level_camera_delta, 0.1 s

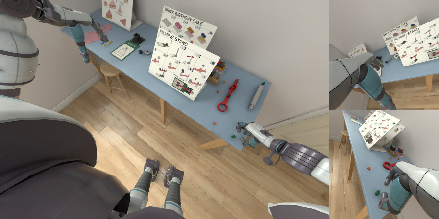R 428 632 121, -8 100 4, -12 -5 99, 11, tips 24 36 134, 26 81 135, 9 54 93. L -306 332 449, 0 100 0, -31 0 -95, 119, tips 21 14 152, 30 -130 154, 6 -130 154. Base. Camera 679, 0 91 41, 100 0 0

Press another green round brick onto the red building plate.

R500512494499499501501t500499500i500500500m500500499 L500500501500500500500 B500500500
